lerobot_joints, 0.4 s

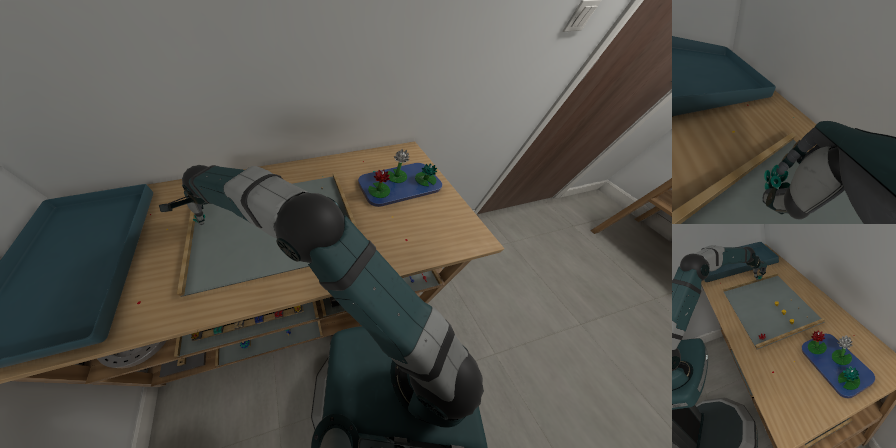R joints -59 47 65 29 25, 415 658 65, -17 20 -96, 77 64 0, 13, tips 16 26 124, 16 63 125, 7 45 62. Torso joints 492. Camera 14 181 615, 60 6 -80, 10 -99 0
{"j1.pos": -59.5, "j2.pos": 47.0, "j3.pos": 64.9, "j4.pos": 28.5, "j5.pos": 24.8, "grip.pos": 14, "thumb_x.pos": 15.5, "thumb_y.pos": 25.8, "thumb_z.pos": 124.2, "index_x.pos": 15.8, "index_y.pos": 63.3, "index_z.pos": 125.1, "middle_x.pos": 6.6, "middle_y.pos": 44.9, "middle_z.pos": 62.4, "t1.pos": 491.6}

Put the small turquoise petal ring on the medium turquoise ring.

{"j1.pos": -53.7, "j2.pos": 36.0, "j3.pos": 80.6, "j4.pos": 23.7, "j5.pos": 24.7, "grip.pos": 0, "thumb_x.pos": 16.5, "thumb_y.pos": 39.5, "thumb_z.pos": 121.3, "index_x.pos": 17.6, "index_y.pos": 50.3, "index_z.pos": 121.1, "middle_x.pos": 6.6, "middle_y.pos": 44.9, "middle_z.pos": 62.2, "t1.pos": 491.6}
